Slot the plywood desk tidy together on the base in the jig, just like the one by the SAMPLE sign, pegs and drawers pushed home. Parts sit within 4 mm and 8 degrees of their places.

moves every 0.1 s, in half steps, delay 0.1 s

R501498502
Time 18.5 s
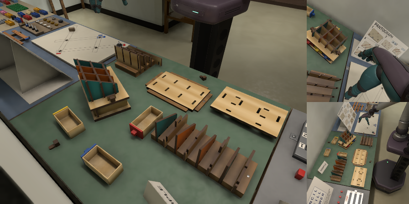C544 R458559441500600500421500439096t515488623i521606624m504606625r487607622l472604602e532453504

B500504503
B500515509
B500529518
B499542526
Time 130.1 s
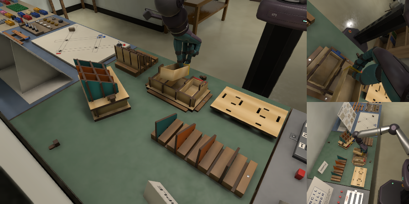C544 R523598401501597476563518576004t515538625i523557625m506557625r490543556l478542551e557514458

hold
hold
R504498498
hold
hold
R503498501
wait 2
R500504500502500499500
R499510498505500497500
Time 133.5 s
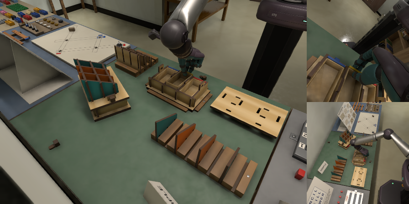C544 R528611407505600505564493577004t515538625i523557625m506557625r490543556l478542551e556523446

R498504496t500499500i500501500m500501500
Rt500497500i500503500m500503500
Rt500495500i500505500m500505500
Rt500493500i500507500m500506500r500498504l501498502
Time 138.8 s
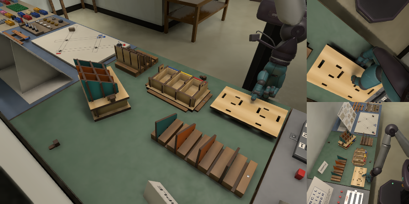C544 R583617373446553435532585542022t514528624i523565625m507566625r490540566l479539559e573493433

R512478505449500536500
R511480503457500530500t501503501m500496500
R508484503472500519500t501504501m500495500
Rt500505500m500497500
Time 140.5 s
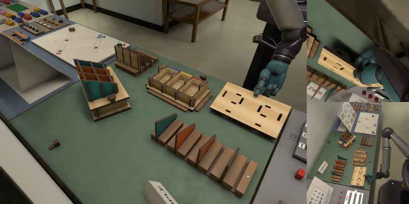C544 R584612374438520424512598515004t515544623i524563625m507563625r490540562l479539556e565508434

Rr500500497l500500498
Rl500500498
Rr500501497l500500498
hold
Rl500501498
R501498502r499501498
R501484502
R499466503
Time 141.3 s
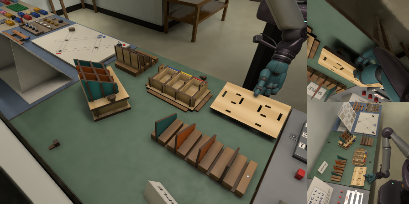C544 R584612374438520424512598515004t516544623i524563625m507563625r490541557l479541551e565508434

R487436509496500502500r500502499l500501500
R469408519495500503500
R443394534492500506500
R417394553490500507500
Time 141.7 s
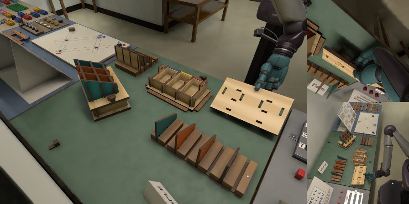C544 R582604374438519424512598514004t516543623i524563625m507562624r490543556l478542551e567500439

R393412568489500510500
R377432576486498512500
R368458583486500512500
R362478586484500513500m499492497
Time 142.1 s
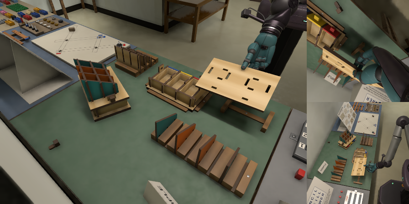C544 R567589383437512423507599509004t516543623i524563625m507562624r490543556l478542551e572484461

R361502587484500513500e491546654
R361520587484500513500
R374542582486500512500
R391558571488500511500
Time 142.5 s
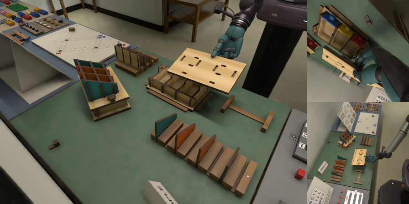C544 R545587396437501422501600501004t516543623i524563625m506562624r490543556l478542551e572489486

R423564552491500509500
R453558531
R479540516
R494522506
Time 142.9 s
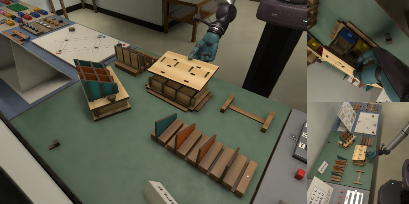C544 R530596406437494423496600495004t516543623i524563625m506562624r490543556l478542551e568505502

hold
hold
hold
hold
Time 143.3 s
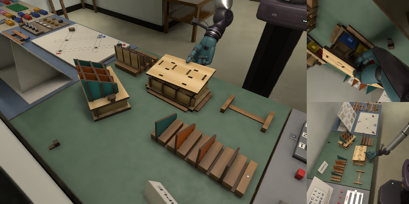C544 R529599406437494423496600495004t516543623i524563625m506562624r490543556l478542551e567509504

hold
hold
R502496499
hold
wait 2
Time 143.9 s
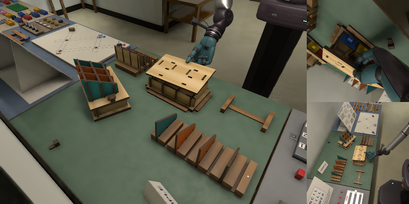C544 R529599406437494423496600495004t516543623i524563625m506562624r490543556l478542551e567509503

R503502501500502504500
R503506501501502506500
R502510499501504506500
R502512499503504505500
R502512499
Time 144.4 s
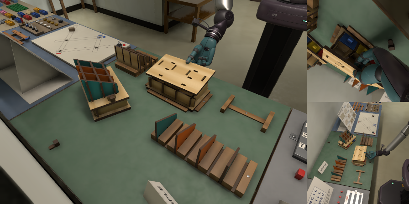C544 R529600406436493423494600496004t516543623i524563625m506562624r490543556l478542551e566510502

R502510499502502504500
R499508503
R497504504
R495500507
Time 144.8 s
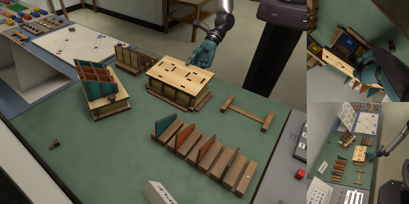C544 R529602406435493424492600497004t516543623i524563625m506562624r490543556l478542551e565511501

R495498507
R496498505t501517492m499493498
hold
R506500499e497496495
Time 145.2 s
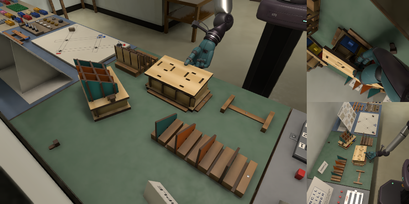C544 R528602407435492424492600497004t516543623i524563625m506562624r490543556l478542551e565512502

R510500497
R513502500
R512502501
hold
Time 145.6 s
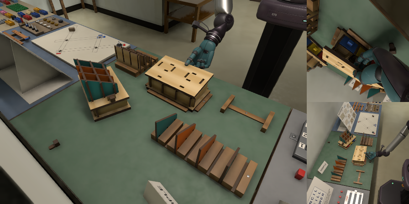C544 R528603407435493424492600497004t515543623i524563625m506562625r490543556l478542551e565511501

R503500501
hold
hold
R503498501505500493500t501513494i499494498m500495498
R503498501512498485500t500505498i500498499m500498499
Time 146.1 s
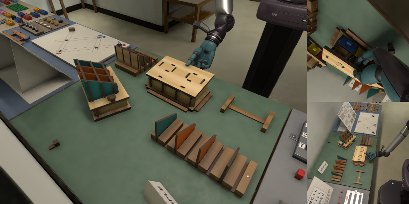C544 R529603407435493424492600497004t515543623i524563625m506562625r490543556l478542551e565512501

R503498501521496475500t500499500i500501500m500501500
R503498501528496467500m500501500
R502496499533498464500t500498500i500503500m500503500
R498492496539500463500t500496500i500505500m500504500
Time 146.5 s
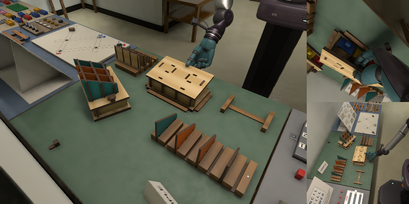C544 R529604407437507423503600506007t515541623i524564625m506563625r490543556l478542551e566501494

R495490491542500464500i500504500m500504500
R492490489540500465500t500490500i500503500m500504500r500499502l500499501
R492492489536502470500t500490501i500502501r500498506l501498505
R493494490532502474500t500491501i500502501r500499504l500499503
